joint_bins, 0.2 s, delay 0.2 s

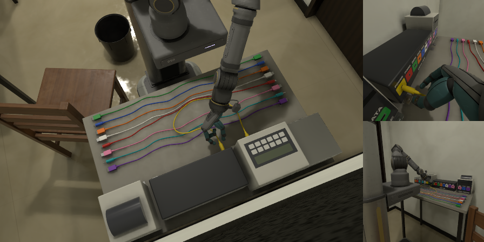R joints -64 57 -54 122 54 1 89, 512 -1 53, 66 17 -73, -2 -97 -24, 11, tips 13 22 104, 13 56 105, 5 36 61. Torso joints 573. Base. Camera 732 -175 974, -34 8 -94, 37 93 -5

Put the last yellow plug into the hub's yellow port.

130 126 129 128 127 127 128 37 128 128 128 128 128 128 128 128 128 128 128 128 128
